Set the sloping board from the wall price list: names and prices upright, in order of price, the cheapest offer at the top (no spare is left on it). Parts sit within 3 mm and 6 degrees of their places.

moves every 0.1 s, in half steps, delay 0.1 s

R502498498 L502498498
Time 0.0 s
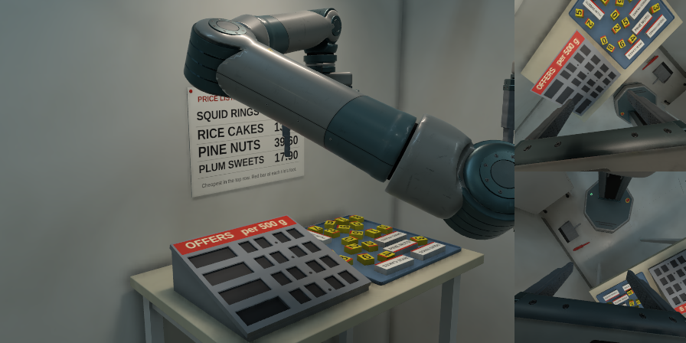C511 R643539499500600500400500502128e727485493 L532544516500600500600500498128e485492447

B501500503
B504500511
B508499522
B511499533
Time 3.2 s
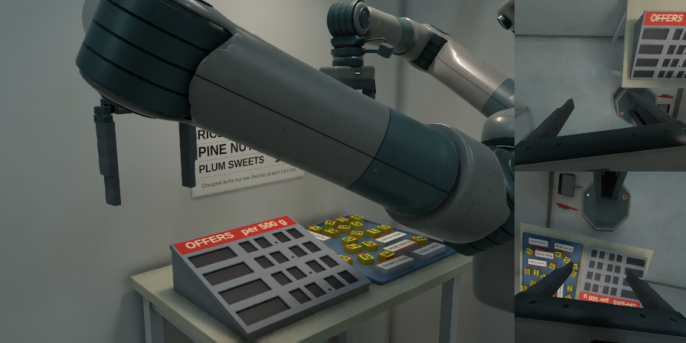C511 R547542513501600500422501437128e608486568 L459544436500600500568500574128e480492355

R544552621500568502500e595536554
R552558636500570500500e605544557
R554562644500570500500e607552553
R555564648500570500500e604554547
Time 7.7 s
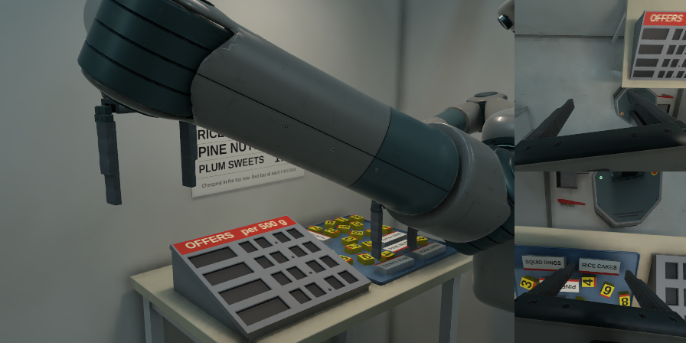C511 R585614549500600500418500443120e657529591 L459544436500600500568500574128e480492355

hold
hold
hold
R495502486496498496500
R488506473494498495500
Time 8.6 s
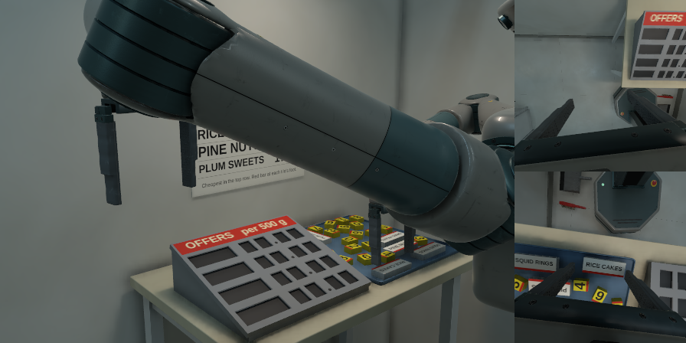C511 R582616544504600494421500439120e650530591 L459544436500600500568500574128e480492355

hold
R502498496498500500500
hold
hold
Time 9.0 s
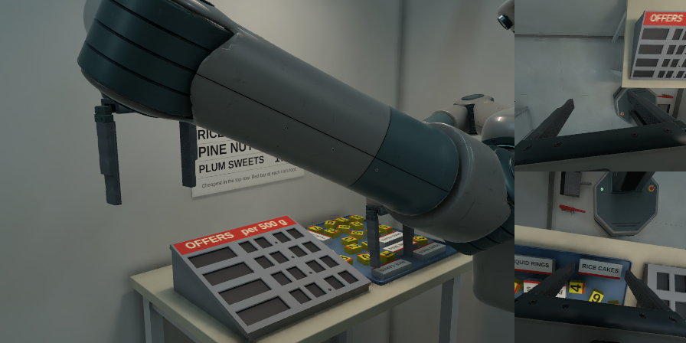C511 R582616543506600493421500439120e649530591 L459544436500600500568500574128e480492355

R502512500
R502524500
R502530500
R502528500
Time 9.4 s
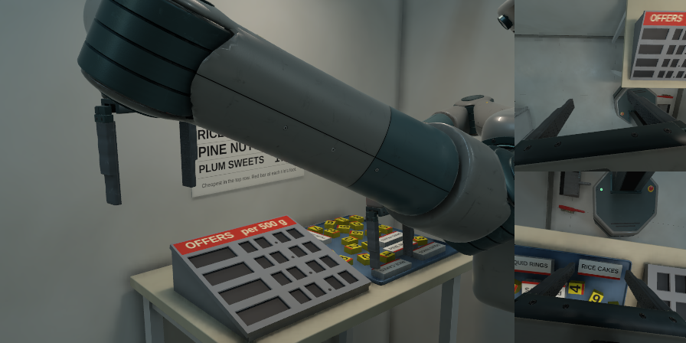C511 R582617543505600493421500439120e649531591 L459544436500600500568500574128e480492355

R502520500
hold
hold
R502500500
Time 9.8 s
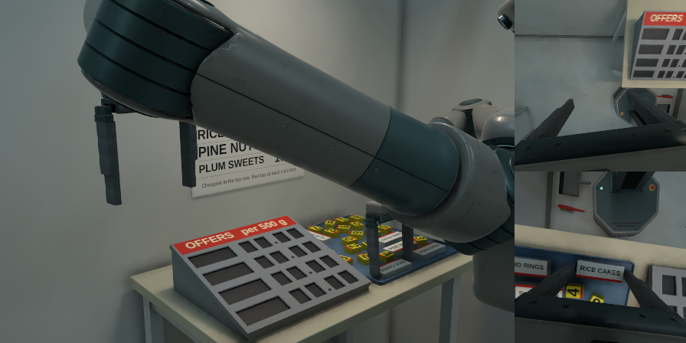C511 R582621543506600493421500439120e648533591 L459544436500600500568500574128e480492355

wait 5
R502500502
hold
R502500500500502500500
R502498500
hold
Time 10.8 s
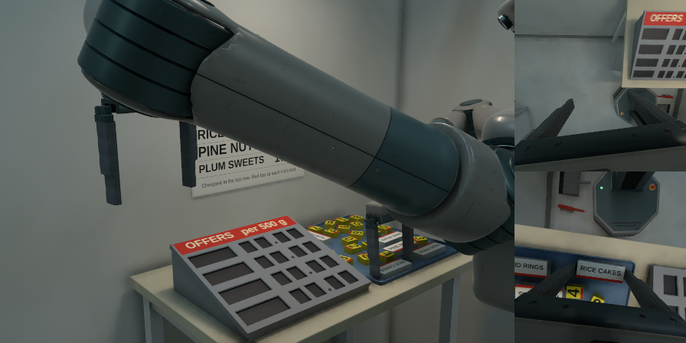C511 R582622543505600493421500439120e649534591 L459544436500600500568500574128e480492355

hold
R502498500500500500483
hold
hold
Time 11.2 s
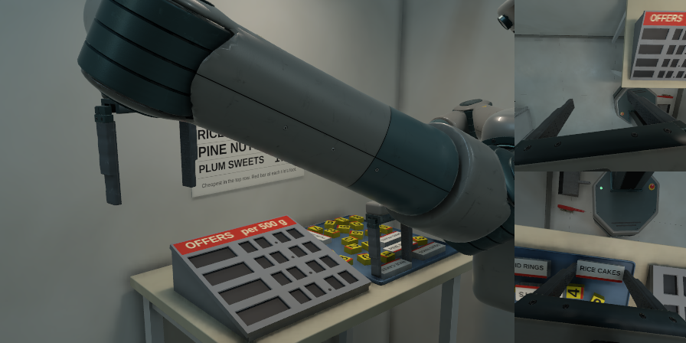C511 R582622543505600493420500440109e649534591 L459544436500600500568500574128e480492355

hold
R502490500
R502474500e502478500
R496452498502510502500
R488428495506530501500
R461412487510560503500
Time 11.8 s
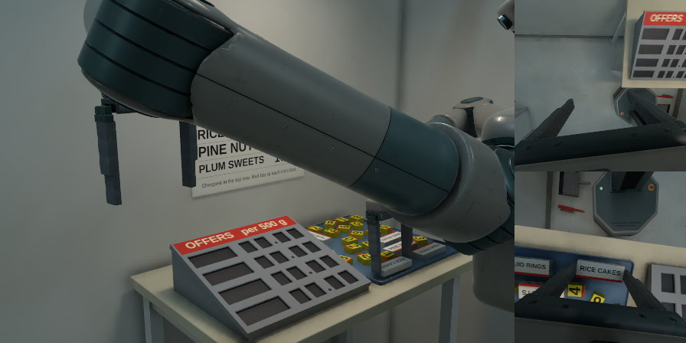C511 R582617543505600493419500442109e649530591 L459544436500600500568500574128e480492355

R428408478512588505500
R391418467515608507500e386440483
R364434461513620511500e359438472
R348452455513624515500
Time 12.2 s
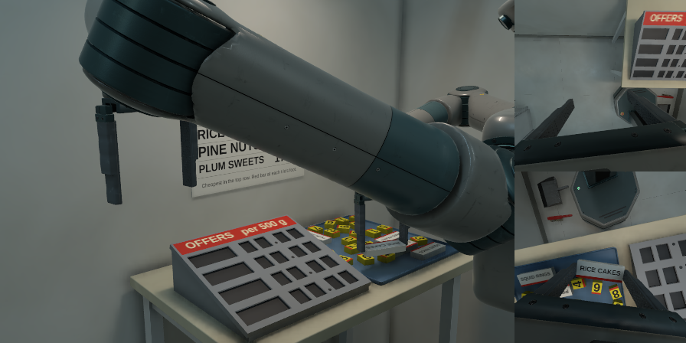C511 R573606541501600498403501476109e640523590 L459544436500600500568500574128e480492355

R341464451511626517500
R339472451510626521500
R337476449508626523500e348474436
R337478451506626528500e353480428
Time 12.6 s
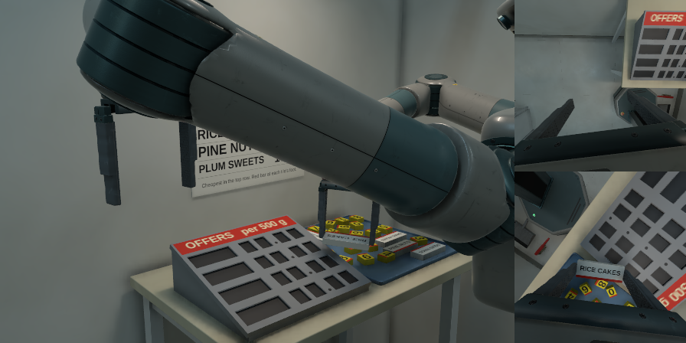C511 R545599533495600507413492549109e609514581 L459544436500600500568500574128e480492355

R337478451505626530500e361482421
R337478451501626534500e368488415
R335478452499624536500
R335478452497624538500
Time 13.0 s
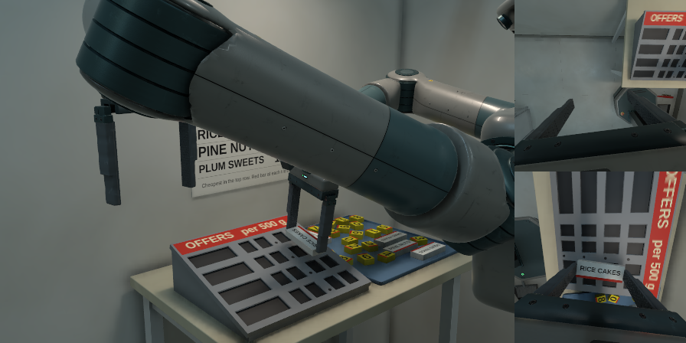C511 R523596527490598515457482589109e593512572 L459544436500600500568500574128e480492355

R335478452495622541500
R340482455494622543500
R348486459492620547500
R363492465492612545500
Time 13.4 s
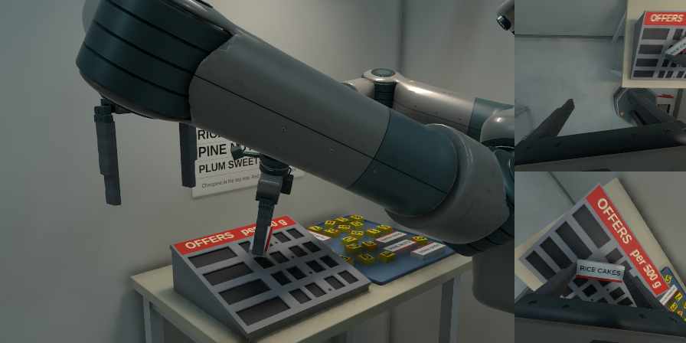C511 R494593518482596523533483593109e570513552 L459544436500600500568500574128e480492355

R383502474491596541500
R412510483493570531500
R445520495496542520500
R472520502
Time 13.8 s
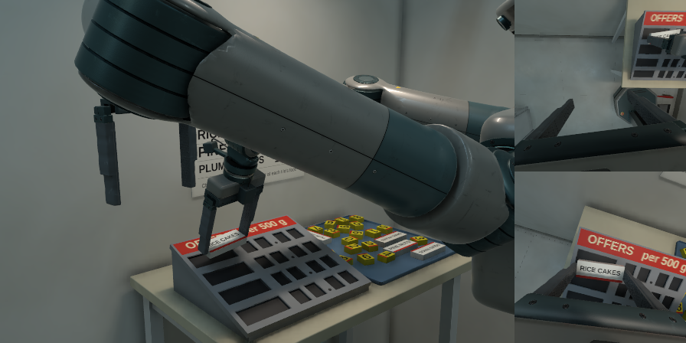C511 R476593514477593530575497566109e560517541 L459544436500600500568500574128e480492355

hold
R498506504
hold
hold
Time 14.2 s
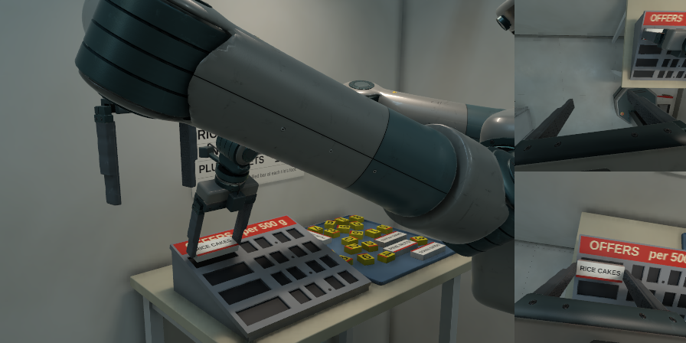C511 R473596514476592531579500562109e560518540 L459544436500600500568500573128e480492355

hold
hold
R502500502
R502504504
R503506508
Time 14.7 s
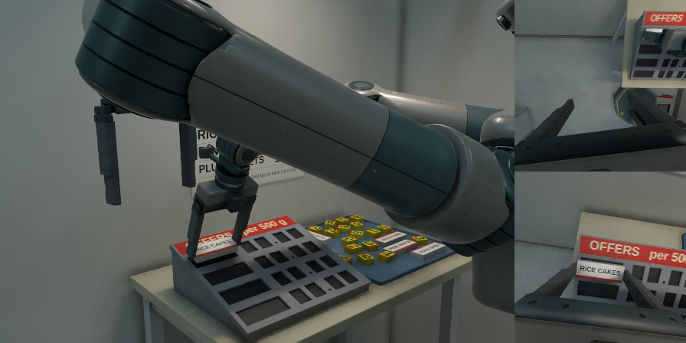C511 R473596515476592531579500562109e560519540 L459544436500600500568500574128e480492355

R503508510
R503510510
R501512506
R500512504
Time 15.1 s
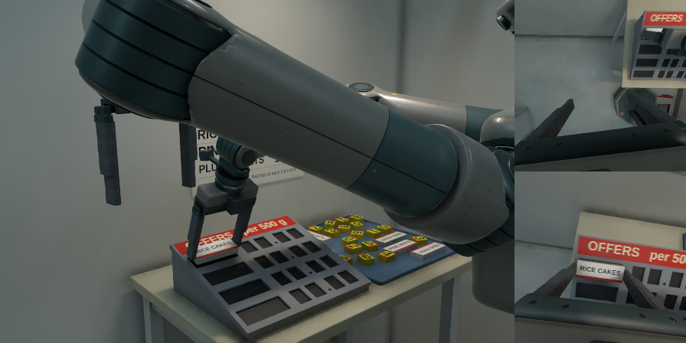C511 R473598516476592531579500562109e560520541 L459544436500600500568500574128e480492355

R500512504
R500512504
R500510504
R500508502
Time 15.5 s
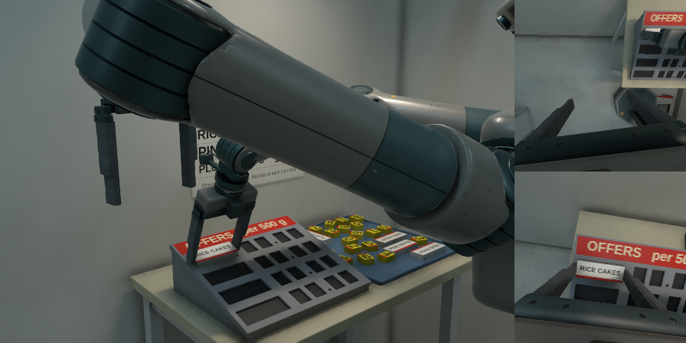C511 R473600517476592531579500562109e560521541 L459544436500600500568500574128e480492355

hold
hold
R502500502500500500510
R502500502498500500506
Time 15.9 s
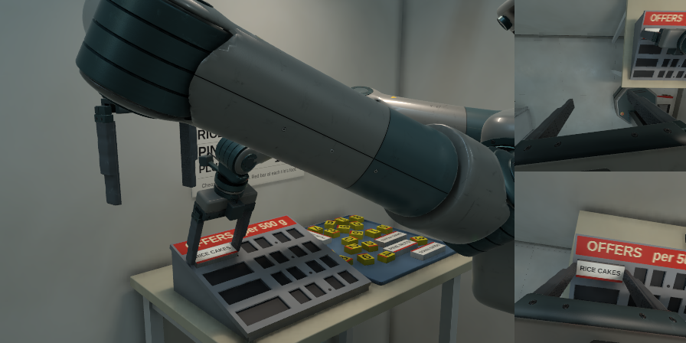C511 R472601517476592531579500561109e559522541 L459544436500600500568500574128e480492355

hold
hold
R504496500
R508482495
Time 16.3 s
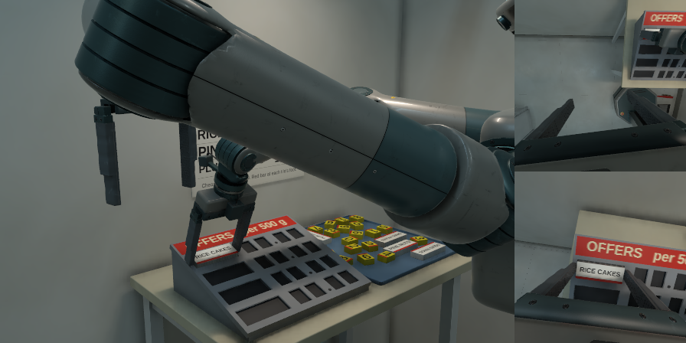C511 R472601517476592530579500561115e560522541 L459544436500600500568500574128e480492355

R516466497
R537454511498506502500e522462522
R561450531494516502500e540462547
R587458559488526503500e565466577
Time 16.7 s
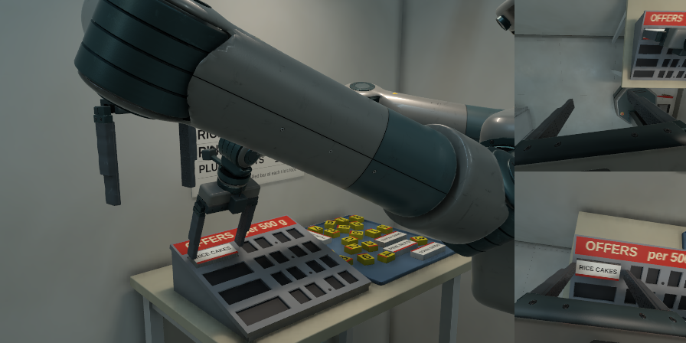C511 R476596518476592530581502559115e563517544 L459544436500600500568500573128e480492355

R609470581484534503500
R623482600482540505500
R630490610480542506500
R634494613480544504500
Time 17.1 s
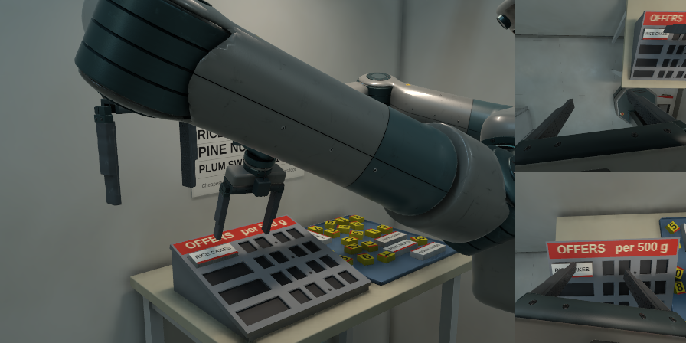C511 R491592530478594527589508545115e573514556 L459544436500600500568500573128e480492355

R634496615480544502500
R636498615482546502500e634506591
R636500617482546502500e637506581
R636500617484546501500
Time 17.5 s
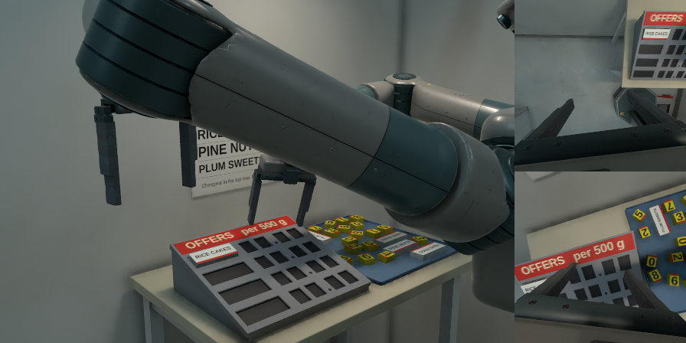C511 R514592549482596522597514519115e599515576 L459544436500600500568500574128e480492355

R634498615484544501500
R634498615484544499500
R634498615484544499500
R634500615486546499500e644516536
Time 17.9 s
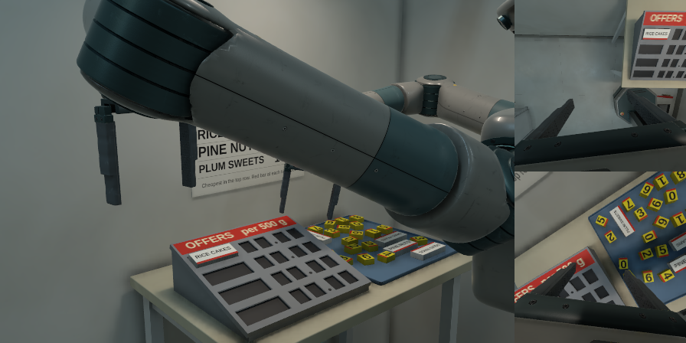C511 R534591568486598517599515494115e623517586 L459544436500600500568500574128e480492355

R634500615486546499500e641514526
R634498615486546497500e638514518
R634498613486546497500e631516511
R634502615488546497500
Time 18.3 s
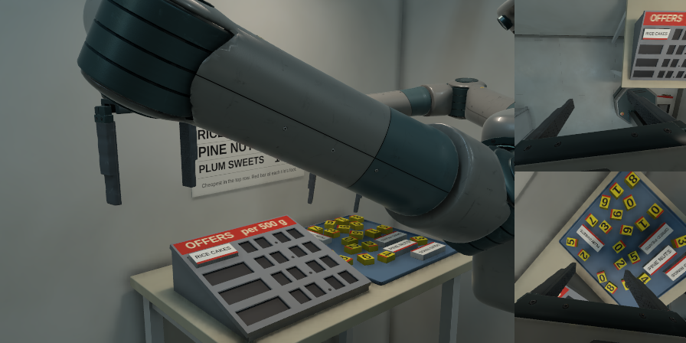C511 R555591585490599512594513469115e646519590 L459544436500600500568500574128e480492355

R632508613488546497500
R630524612488546497500
R623544604490546495500
R602574586490546495500
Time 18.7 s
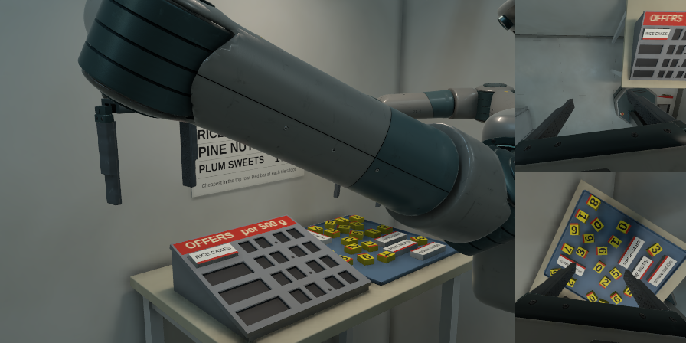C511 R575594603494600507583509445115e664524589 L459544436500600500568500574128e480492355

R578596564492546495500e532538499
R549602538492546495500
R528594520492544495500
R515572507494538495500
